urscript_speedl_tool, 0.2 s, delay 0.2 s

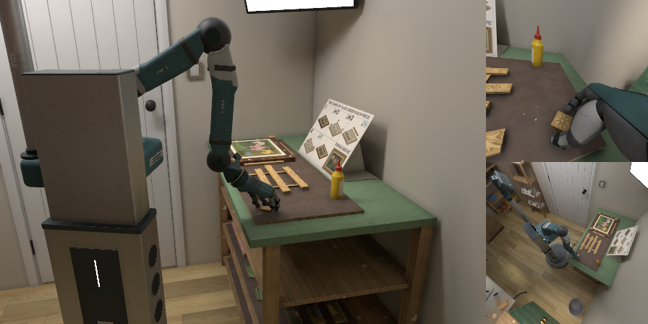R 70 535 1113, 20 89 40, 89 0 -45, 32, tips 15 14 125, 15 79 125, 7 43 74. Base. Camera 562, 0 32 95, 100 1 0

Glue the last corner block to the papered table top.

speedl(in_tool([0.000, 0.000, 0.000, 0.00, 0.00, 0.00]), a=5)
rq_move(196)
set_thumb([-0.004, 0.010, 0.000])
set_index([0.000, -0.021, 0.000])
set_middle([0.000, 0.000, 0.000])
set_base([0.000, 0.000, 0.00])
